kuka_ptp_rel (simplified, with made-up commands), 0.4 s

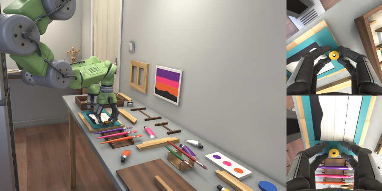R joints -35 -50 86 58 38 -115 70, 331 -23 38, 0 -1 -100, 100 6 0, 35, tips 19 -25 146, 18 25 146, -18 26 147, -18 -25 147. L joints -2 -41 49 98 51 -135 -68, 330 186 38, 0 0 -100, 52 86 0, 17, tips 19 17 147, 18 -17 147, -18 -17 147, -18 17 146. Torso joints 742. Base. Camera 4 -924 419, 49 84 -25, 87 -49 7

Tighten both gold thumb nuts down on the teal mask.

R: PTP_REL {A1 1.22, A2 1.70, A3 -5.23, A4 5.77, A5 2.17, A6 -3.50, A7 -48.10}
R: GRIP(35.0)
L: PTP_REL {A1 -0.04, A2 -5.19, A3 8.64, A4 -6.15, A5 -3.03, A6 4.46, A7 45.34}
L: GRIP(17.2)
